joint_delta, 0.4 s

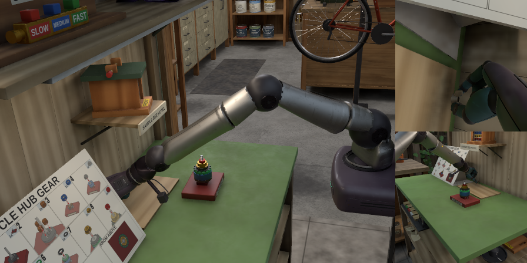R joints -28 65 -12 57 -7 5 -34, 801 256 35, 55 -38 -74, 58 82 2, 6, tips 15 30 124, 16 59 126, 6 44 65, -10 41 57, -22 41 52. Torso joints 672. Base. Camera 157 1264 770, 30 -87 -40, -95 -29 -7

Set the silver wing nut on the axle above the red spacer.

R349397301678560498616494t501510498i501491497m500501497r499501499l500501499 B500500500
